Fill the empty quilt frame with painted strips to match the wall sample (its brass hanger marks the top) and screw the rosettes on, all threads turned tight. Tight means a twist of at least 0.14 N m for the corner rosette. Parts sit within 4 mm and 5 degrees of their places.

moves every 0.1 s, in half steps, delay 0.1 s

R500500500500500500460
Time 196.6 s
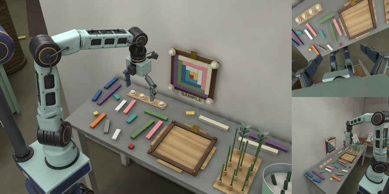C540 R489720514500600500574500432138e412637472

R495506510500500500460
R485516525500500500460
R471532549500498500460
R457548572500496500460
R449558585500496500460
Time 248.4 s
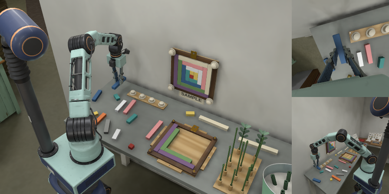C540 R456779609500600501585501447023e428668534

R579502395e531450455
R579502395e533456455
R577500397e532462457
R577500397e534468459
R579500397e536472459
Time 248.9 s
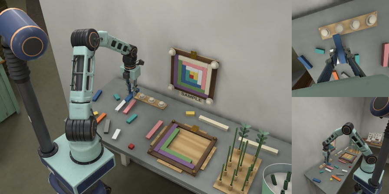C540 R477779580500600501585501447023e437656522

R579502397e536476461
R577500397498502500500e536480463
R577500397e538484464
R579500397e540486466
R579500397e539490468
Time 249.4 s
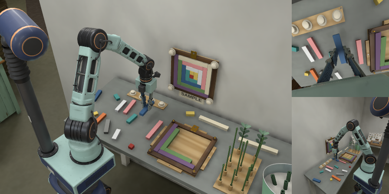C540 R499779552500600501585501447023e447650510

R579502397e539494470
R579502397e541498472
R579500397e543500472
R579500397e545504474
R576504399498502500500
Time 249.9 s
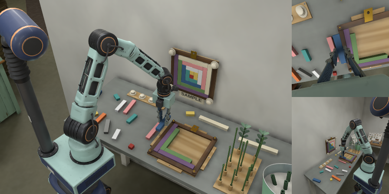C540 R520779523499600501584501447023e459649502

R572512407
R562522420
R539528450
R516528478
R504518496
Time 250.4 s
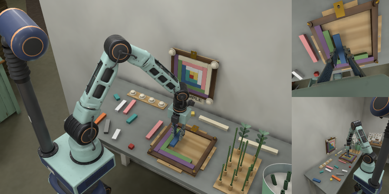C540 R533785506499600500584501446023e471653499

R500508500500500500500
hold
hold
hold
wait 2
R502506504
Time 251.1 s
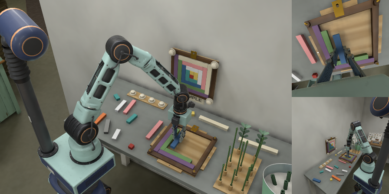C540 R533786506499600500584501446023e472654499

R503512506500500498500
R504518504
R500522500
R498524496
R497520494
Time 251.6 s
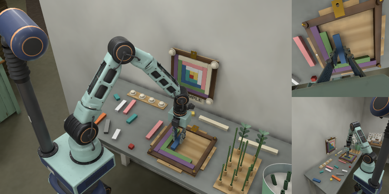C540 R534791506500600500584500446023e474656500

R496512498
R498506500500500500510
R500502500500500500508
hold
hold
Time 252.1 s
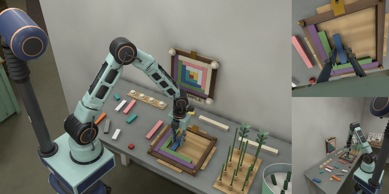C540 R533793506500600501584500446031e475657500

R500498500502500502500
R502494500507500513500
R504488498514500521500
R502490500514500521500
R494494503511500515500
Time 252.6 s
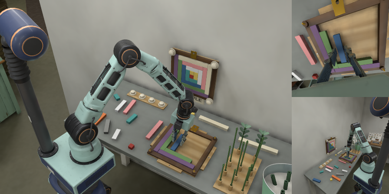C540 R534791506488599508583515446031e481658496

R483500512505500509500
R476500516
R479500512
R483500506
R496498500
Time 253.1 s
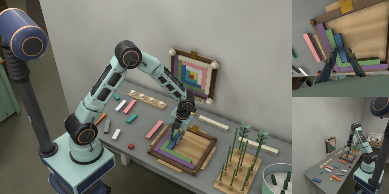C540 R529791508485598510583519447031e480658495

R502496498
R504486496
R504478496
R502482498
hold
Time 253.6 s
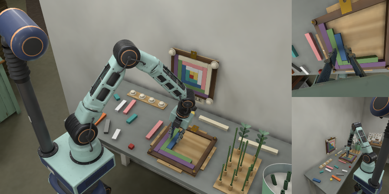C540 R530787508484598511582519447031e478656494

hold
hold
R493482505500500500504
R484466515e470480503
R454468538500498498500e451474509
R423480565498496498500
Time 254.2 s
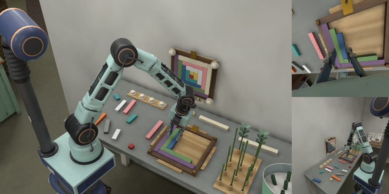C540 R527783510485598511583519447035e472652495

R408490577496496498500
R406498579498494498500
R406502579498494498500
R404500579498494496500
R404500579498494496500
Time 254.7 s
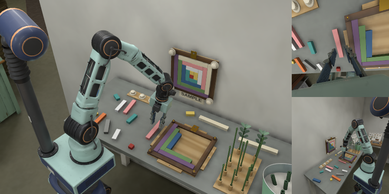C540 R502781531488599508586515450035e456647499

R406500579498494498500
R408500579498492498500
R408500579498492496500
R406500579498492496500e449504529
R408500579498494496500
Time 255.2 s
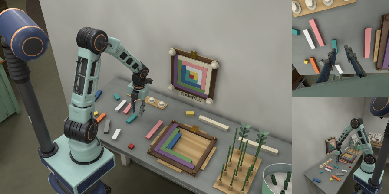C540 R476781553491600504589510456035e442646505

R406500579498494496500
R406500579498492496500
R406500579498492496500
R405500581500494496500
R405500581500494496500
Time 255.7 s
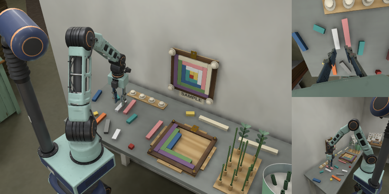C540 R451781575496600501592504462035e430651515

R406500579500494496500
R408500579500494496500
R408502579500494498500e447540543
R414512574500494498500e451546543
R425522563500496498500
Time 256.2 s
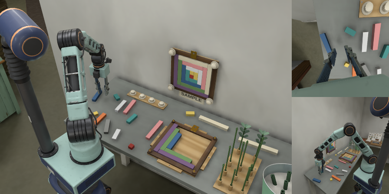C540 R425781597500600500594500467035e416661527

R454528540
R480526518
R495516506
R500506502502500500500
hold
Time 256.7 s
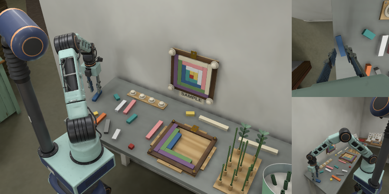C540 R416787605501600500595499468035e413667532

hold
hold
hold
hold
R504514498
R506528497
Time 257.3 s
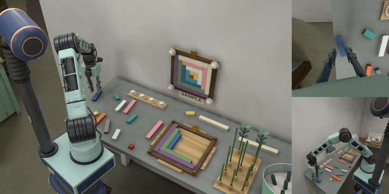C540 R416788604501600500595499468035e413667532

R504532496
R502528498
R502520500
R500514500500500500479
hold
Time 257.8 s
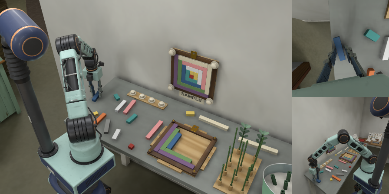C540 R417795604501600500595499468033e413670535

hold
hold
hold
hold
R500496500
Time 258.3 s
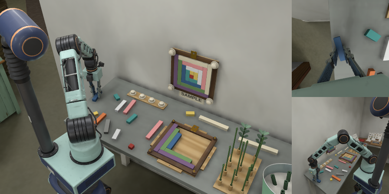C540 R417795604501600500595499468023e413670535

R500480500
R504458496500502500500
R520434482500510500500
R538422466500518500500
R562442442500526502500
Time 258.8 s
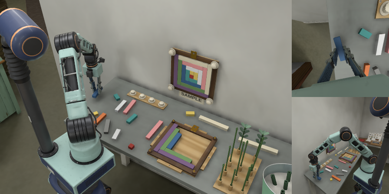C540 R421782600501600501592500461023e415662527

R582472428498530502500
R590492421498532500500
R588500420498534500500
R589502418498538500500e521474466
R590500421498538500500
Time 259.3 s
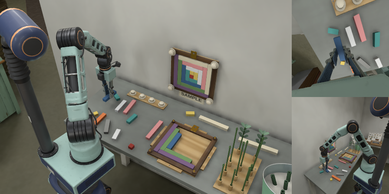C540 R445779579500600501575501434023e424651515

R590500421498540500500
R589500418498542500500
R589500418498542500500
R590500421498542498500
R590500421498544498500
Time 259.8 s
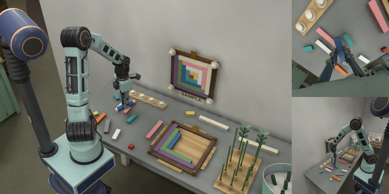C540 R470779557500600500544500410023e432646507

R588500420500544500500
R588502420500544500500
R590500421498544500500
R590500421498542500500e530504503
R590500421498542498500
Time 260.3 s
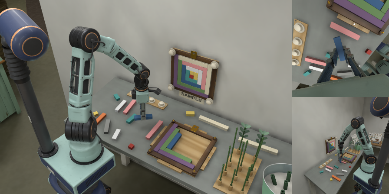C540 R494779534499600501504501400023e441645504

R590500421498540498500
R590500421498540500500
R590500421500538500500
R588502420500536498500
R588502420500534498500
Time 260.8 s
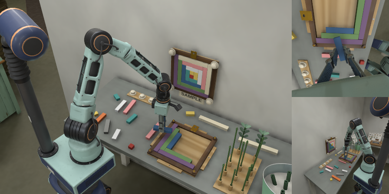C540 R519779512499600501467500405023e455649504

R588502420498532500500
R582512426498526500500
R570522439500522498500
R544528462500514498500
R518528486
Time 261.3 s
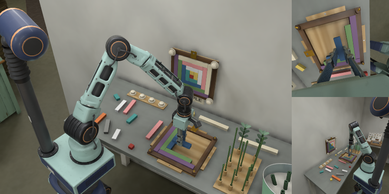C540 R539783494498600501446500416023e472657504

R502518498
hold
R500500500500500498500
hold
hold
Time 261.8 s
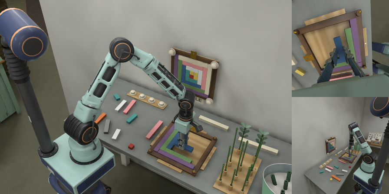C540 R539785494500600500446500416023e473658505

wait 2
R498508500
R498518500500502500500
R500524498
R500524500
R496522504e507512513
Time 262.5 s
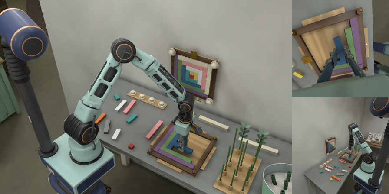C540 R539790494500600500446500416023e475660505

R494518503e503510512
R496512504e502504504
R500506500500500500510
R502502500500500500508
hold
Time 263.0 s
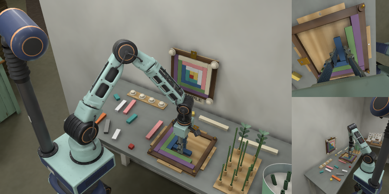C540 R538793494500600500446500416031e476661507

R500500500
R500498500498500502500
R502494500487500507500
R504488500479500514500
R500490500479500514500
